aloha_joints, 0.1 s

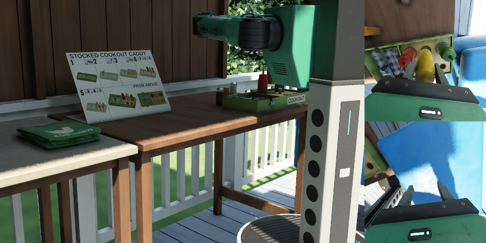R joints 112 96 -92 125 -81 107 -160, 365 -492 1029, 0 -1 -100, 18 -98 1, 63. L joints 95 5 -86 101 -84 93 -82, 451 -105 989, 0 0 -100, 3 -100 0, 47. Torso joints 580. Base. Camera -1264 1087 1142, 90 -37 -21, -38 -92 0
[1.661, 0.091, -1.505, 1.764, -1.468, 1.627, -1.430, 0.43, 1.948, 1.682, -1.613, 2.189, -1.417, 1.868, -2.789, 0.58, 0.580, 0.000, 0.000, 0.000]

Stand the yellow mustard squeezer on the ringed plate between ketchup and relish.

[1.623, 0.094, -1.540, 1.776, -1.512, 1.595, -1.426, 0.39, 1.948, 1.684, -1.613, 2.190, -1.417, 1.867, -2.790, 0.58, 0.580, 0.000, 0.000, 0.000]
